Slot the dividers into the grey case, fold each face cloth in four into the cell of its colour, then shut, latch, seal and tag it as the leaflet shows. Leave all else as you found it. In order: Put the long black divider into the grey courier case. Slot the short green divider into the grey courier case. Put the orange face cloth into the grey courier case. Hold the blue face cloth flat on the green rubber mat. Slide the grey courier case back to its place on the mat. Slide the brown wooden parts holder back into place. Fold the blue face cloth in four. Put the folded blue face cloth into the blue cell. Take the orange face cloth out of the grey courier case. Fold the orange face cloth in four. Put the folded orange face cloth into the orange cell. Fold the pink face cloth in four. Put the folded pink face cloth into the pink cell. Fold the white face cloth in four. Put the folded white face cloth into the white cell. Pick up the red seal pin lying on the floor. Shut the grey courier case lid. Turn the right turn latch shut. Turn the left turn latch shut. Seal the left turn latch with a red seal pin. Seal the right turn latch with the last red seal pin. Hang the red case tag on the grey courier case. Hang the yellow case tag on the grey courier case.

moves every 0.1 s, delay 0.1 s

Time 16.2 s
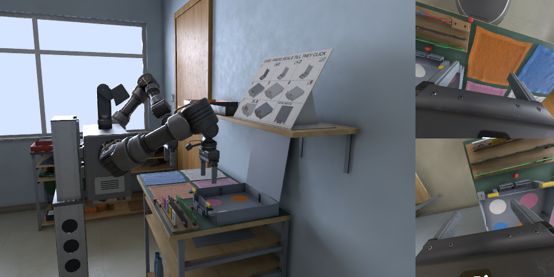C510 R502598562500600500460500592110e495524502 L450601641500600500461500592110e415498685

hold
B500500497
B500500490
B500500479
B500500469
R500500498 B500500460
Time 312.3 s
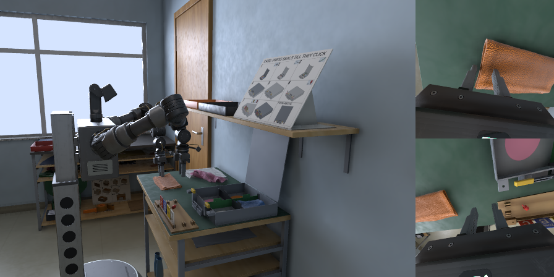C510 R467617637497600506539507408033e465523575 L425646726507598484542483411034e389544780

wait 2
L500500500
L500502499
L500503499
L500503500
L500503500
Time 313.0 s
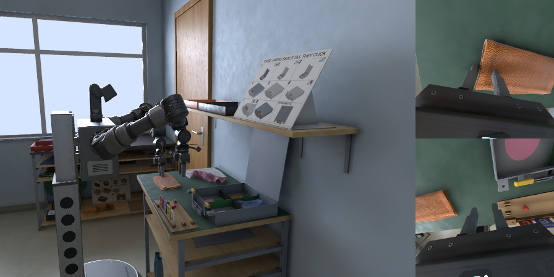C510 R467617637497600506539507408033e465523575 L425647726507599484542483411034e390545779

L500503499
L500503499
L500503499
hold
hold
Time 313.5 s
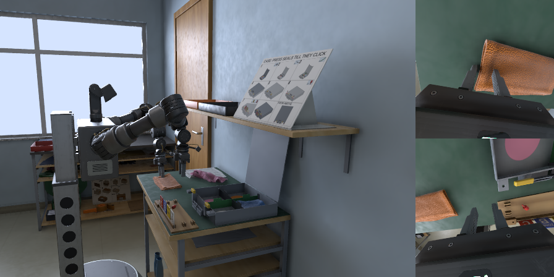C510 R467616637497600506539507408033e465523575 L425647726507599485542483411034e390546779

L500503499500500500497
L500503499500500500496
L500503498
L501502498500500500497
hold
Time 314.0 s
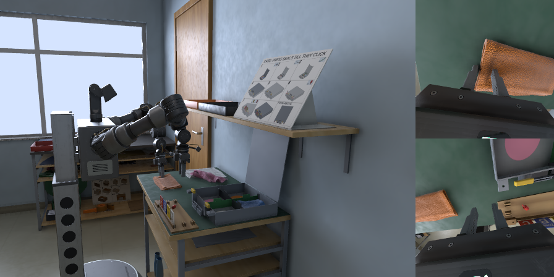C510 R467617637497600506539507408033e465523575 L425647725507599485542484411027e391545779

L501502498501500500497
hold
L501502498501500501497
hold
L500502499501500501497
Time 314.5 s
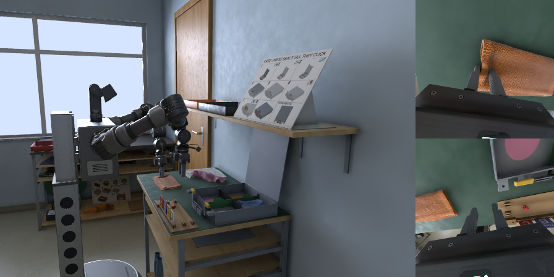C510 R467617637497600506539507408033e465523575 L426648725506599487542485410021e392545777

L500503498
L500503499501500500497
L500502499501500500500
L500503499501500501497
L500503499501500501500
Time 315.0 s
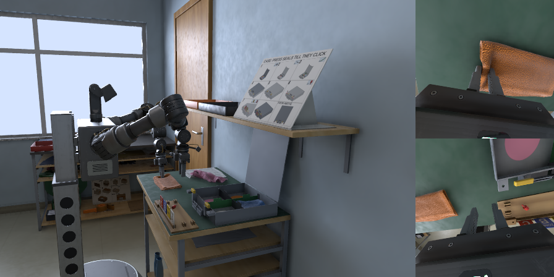C510 R467617637497600506539507408033e465523575 L426647724506599487542486410014e393545776

L500503499501500501497
L500503499501500501500
L500503499
L500503499502500501500
hold
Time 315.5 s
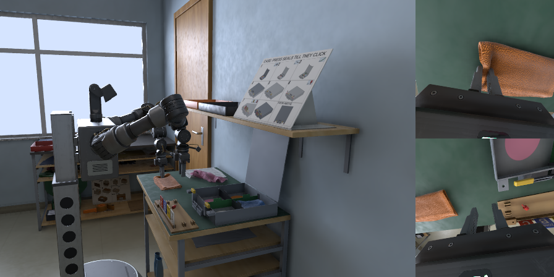C510 R467616637497600506539507408033e465523575 L426647724505599489542488410012e395544775

L500503498
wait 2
L500503499
hold
L500503499500500500497
hold
L500503499500500501508
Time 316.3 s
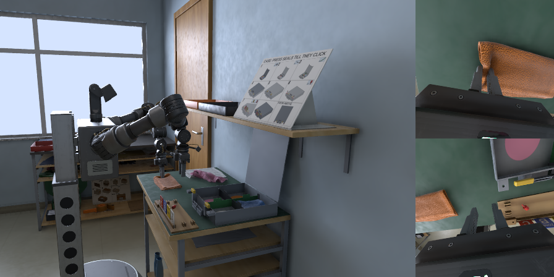C510 R467616637497600506539507408033e465523575 L426647723505599490542489410011e395544774

L500503499500500501508
hold
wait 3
L500501498
L501497497
L502492495501500500500
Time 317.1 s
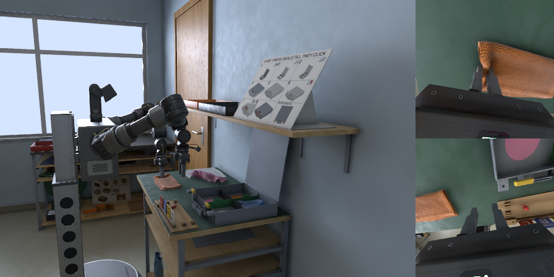C510 R467616637497600506539507408033e465523575 L426647723505599490542489410010e396544774

L503486494502501500500
L503481492503501501500
L503479490503501502500
L505479487503501502500
L506481485503501502500
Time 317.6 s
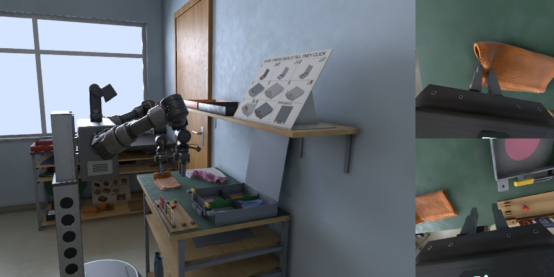C510 R467616637497600506539507408033e465523575 L428639719503600494541493409011e398536767

L507484484504501502500
L507486482505501502500
L508487481505500502500
L509487481505500502500e512486468
L508489481505501502500e511487466
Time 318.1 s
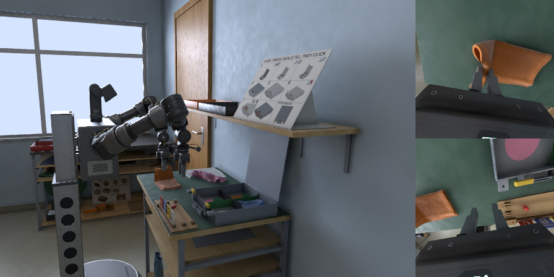C510 R467617637497600506539507408033e465523575 L431631711500600501540501409011e403531756

L508491480505501502500
L508495480505500502500
L508499480505500502500
L508503480505500503500
L509506479505500503500
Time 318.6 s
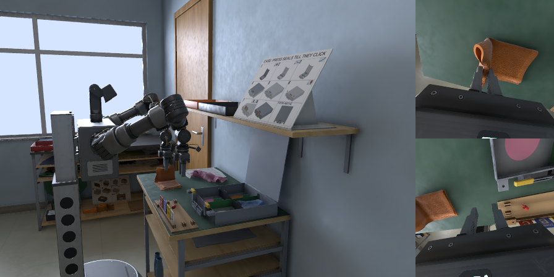C510 R467617637497600506539507408033e465523575 L436628700495599511539512409011e411527735

L509508479505500502500
L508510479505500501500
L507512481504500502500
L508513483504500502500
L508515484503500501500
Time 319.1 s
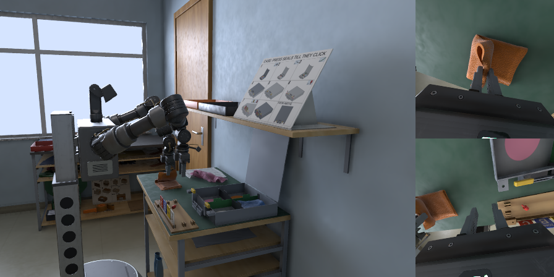C510 R467617637497600506539507408033e465523575 L441633689491598519539521410011e417533718

L506517484503501501500
L505517486
L505515489501500500500
L503511492501500500500
L502506496
